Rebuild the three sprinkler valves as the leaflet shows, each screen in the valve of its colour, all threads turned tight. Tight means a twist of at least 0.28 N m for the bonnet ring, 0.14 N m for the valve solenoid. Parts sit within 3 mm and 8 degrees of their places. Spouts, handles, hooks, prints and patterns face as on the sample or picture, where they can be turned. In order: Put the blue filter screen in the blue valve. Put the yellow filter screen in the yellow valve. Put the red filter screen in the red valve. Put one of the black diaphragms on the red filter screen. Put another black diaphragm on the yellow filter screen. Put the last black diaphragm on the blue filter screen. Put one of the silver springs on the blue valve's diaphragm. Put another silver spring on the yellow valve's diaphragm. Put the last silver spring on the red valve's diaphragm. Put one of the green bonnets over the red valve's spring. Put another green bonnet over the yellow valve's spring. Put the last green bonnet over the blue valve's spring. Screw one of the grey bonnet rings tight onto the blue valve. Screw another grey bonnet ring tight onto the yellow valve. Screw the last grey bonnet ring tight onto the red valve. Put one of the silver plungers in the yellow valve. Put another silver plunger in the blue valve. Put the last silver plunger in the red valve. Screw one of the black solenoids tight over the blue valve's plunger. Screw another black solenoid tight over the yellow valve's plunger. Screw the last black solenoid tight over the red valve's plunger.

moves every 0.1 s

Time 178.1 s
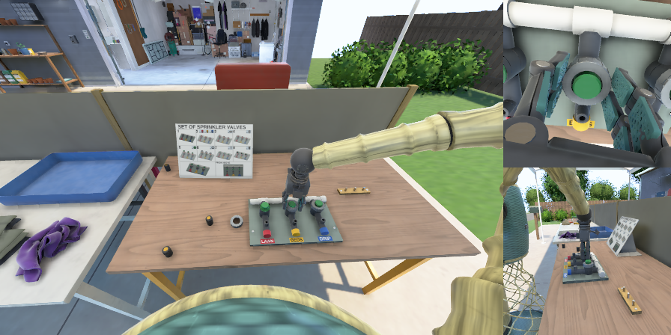C541 R542645360500600501598500483051e642532320 E500541

R500501498500517500500
R500501498500517500500e500500500
R500501498500516500500
R500501498500525500500
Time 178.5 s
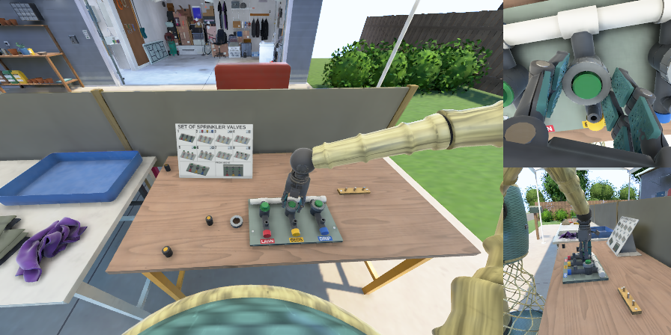C541 R542645360500600501592500461051e641531320 E500541

R500501498500540500500e498496500
R500501498500537500500
R500501498500518500500
R500501498500505500500
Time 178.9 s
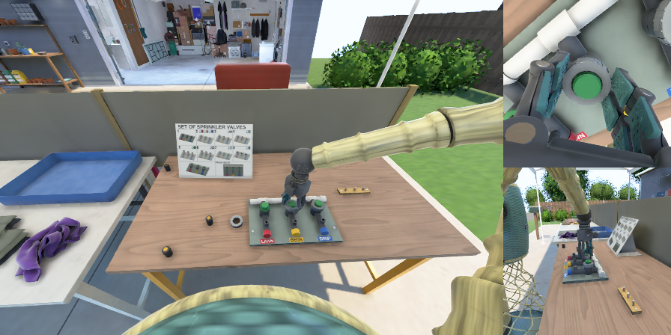C541 R542645360501600501566500425051e640529321 E500541

hold
hold
R500500500
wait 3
R500501499500498500510
R500501498500492500500
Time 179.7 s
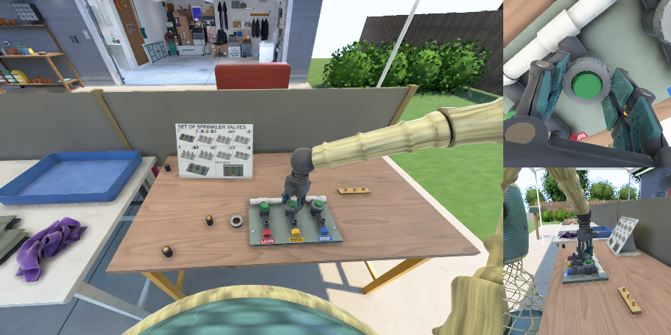C541 R542645360500600501566500425051e640529321 E500541

R500501498500475500500e503505500
R500500499500457500500
R500500500500449500500e505507499
R499500500500448500500
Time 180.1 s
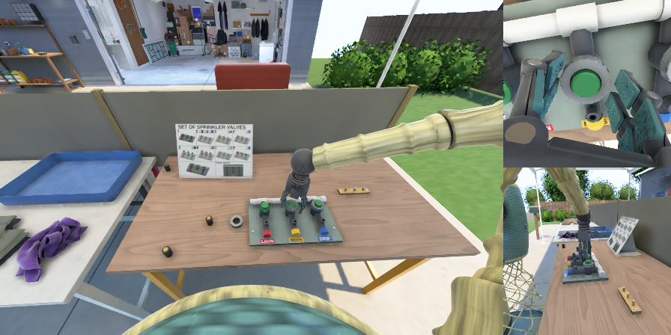C541 R543645360500600501596500471061e642531320 E500541

R499500500500449500500e503507500
R500500501500450500500
R500500500500450500500e503507500
R500500500500451499500
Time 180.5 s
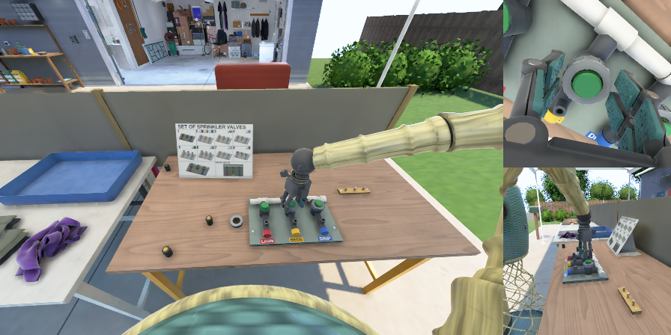C541 R542645360500600500589500545061e643534320 E500541

R500500500500451499500e502506501
R499500500500450500500
R500500500500451500500e504506499
R500500500500451500500
